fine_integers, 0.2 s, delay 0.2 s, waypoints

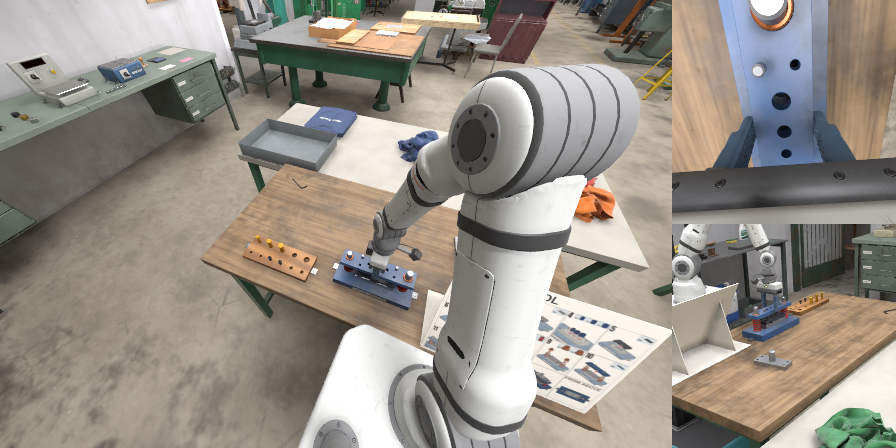R 360 203 106, -1 -1 -100, -100 -5 1, 56. Base. Camera -7 183 766, 56 26 -79, 42 -91 0
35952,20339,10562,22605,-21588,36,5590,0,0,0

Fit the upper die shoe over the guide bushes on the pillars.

35952,20339,10562,22640,-21649,-14,6490,9,0,1
